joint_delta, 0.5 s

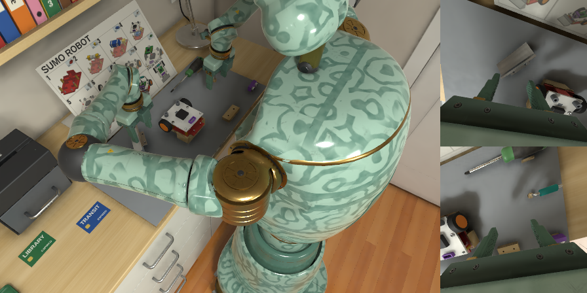R joints 116 46 -127 122 -120 73 60, 433 -219 94, 11 -1 -99, -8 -100 0, 70. L joints 95 24 -101 89 -119 95 42, 503 95 86, -4 0 -100, 8 -100 -1, 58. Torso joints 301. Base. Camera -42 491 897, 31 -49 -82, -84 -55 1

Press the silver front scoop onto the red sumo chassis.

R471609504591325454400500 L507532480571439413409500 B500500500
